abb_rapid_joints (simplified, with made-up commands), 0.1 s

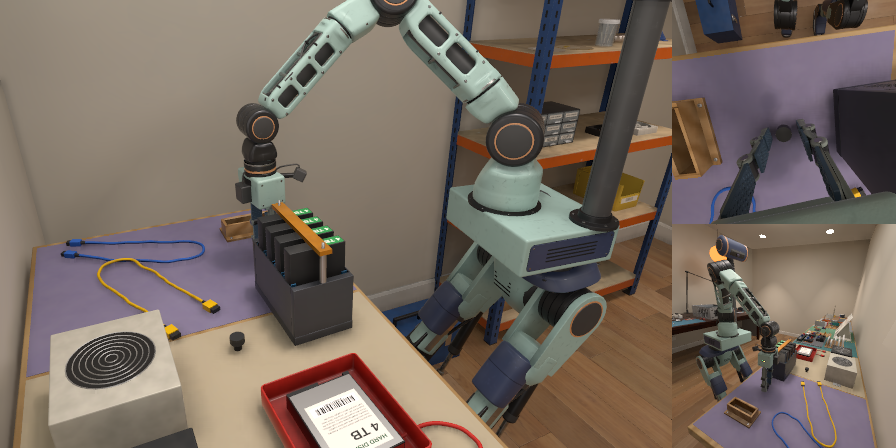R joints 40 43 33 100 -32 47 -6, 516 -141 30, -1 -1 -100, -25 97 -1, 45. Torso joints 311. Base. Camera 696 808 569, -30 -84 -44, -94 33 1
MoveAbsJ [40.2,43.1,33.2,99.8,-31.7,47.3,-6.5], v10, fine, tool0;
g_MoveTo 45.2;
Set_torso [310.9];
Set_base [0.0,0.0,0.0];

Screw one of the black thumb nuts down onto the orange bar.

g_MoveTo 5.2;
Set_base [0.0,-0.1,0.0];
